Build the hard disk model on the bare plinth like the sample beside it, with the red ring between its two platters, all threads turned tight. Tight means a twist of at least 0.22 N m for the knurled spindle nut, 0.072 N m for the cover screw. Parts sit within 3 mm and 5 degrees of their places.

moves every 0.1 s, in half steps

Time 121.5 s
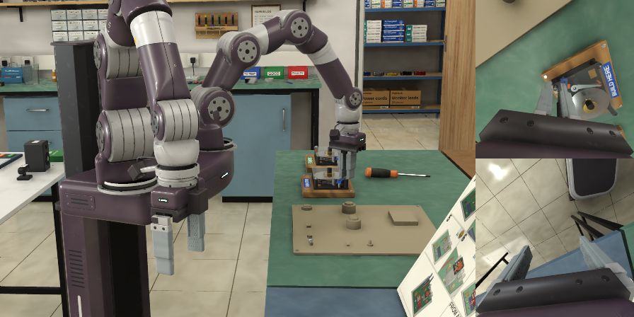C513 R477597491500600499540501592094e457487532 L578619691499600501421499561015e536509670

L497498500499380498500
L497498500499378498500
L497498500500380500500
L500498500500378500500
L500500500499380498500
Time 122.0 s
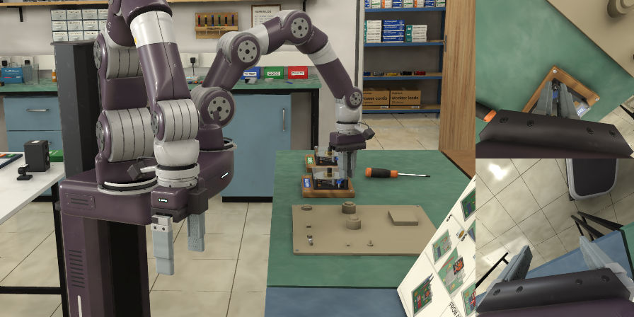C513 R477597491500600499540501592094e457487532 L578619691499600500411499455015e536509670

L497500500499380498500
L497498500500380500500
L497498500500380500500
L499498498500380500500
L498498501500388500485
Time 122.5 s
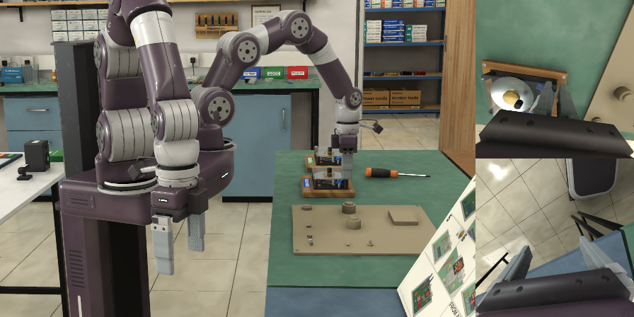C513 R477597491500600499540501592094e457487532 L578619691499600500501500400015e536509670

L498498501502432499500
L497498500502474499500
L499498498500496500500
hold
hold
hold
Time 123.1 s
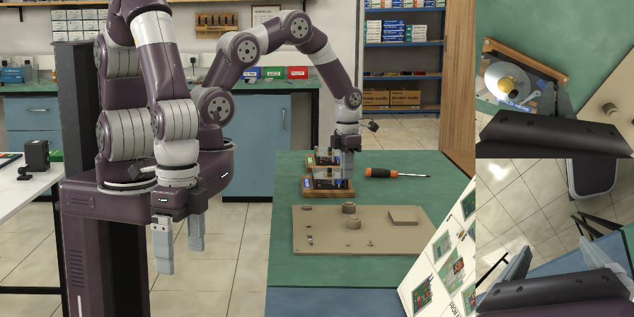C513 R477597491500600499540501592094e457487532 L577619691499600500522500402008e536509670

hold
L499498498500550500500
L499498498500600500500
L499498498500620500500
L499498498500618500500
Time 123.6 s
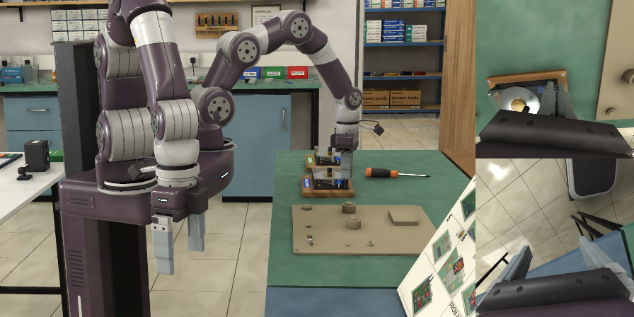C513 R477597491500600499540501592094e457487532 L577619691499600501455500411008e536509670

L499498498500622500500
L500498500500622500500
L500498500500620500500
L500498500500622500500
L500498500500620500500
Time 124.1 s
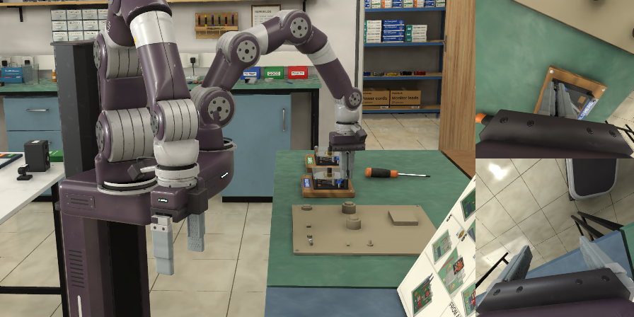C513 R477597491500600499540501592094e457487532 L577619691500600500400500502008e536509670

L500498500500622500500
L500498500500620500500
L500498500500620500500
L500498500501620502500
L502498499501620502500
